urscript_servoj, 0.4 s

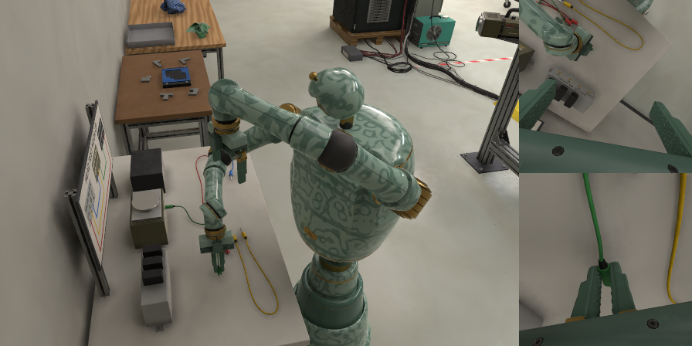R joints 45 43 -64 109 81 -84 16, 424 -141 41, 15 30 -94, -91 41 -1, 12. L joints 137 -6 -98 60 -91 125 -157, 406 -71 497, 0 0 -100, 0 100 0, 110. Torso joints 399. Base. Camera 886 718 1180, -47 -64 -61, -80 59 0
servoj([0.7868, 0.7491, -1.1191, 1.9023, 1.4074, -1.4673, 0.2761]) # right
rq_move(227) # right
servoj([2.3893, -0.1105, -1.7168, 1.0440, -1.5844, 2.1836, -2.7382]) # left
rq_move(0) # left
set_torso([0.399])
set_base([0.000, 0.000, 0.0000])

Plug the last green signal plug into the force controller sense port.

servoj([0.6601, 1.0551, -1.0380, 2.1034, 1.3365, -1.3416, 0.4836]) # right
rq_move(255) # right
set_base([0.000, 0.000, -0.0002])
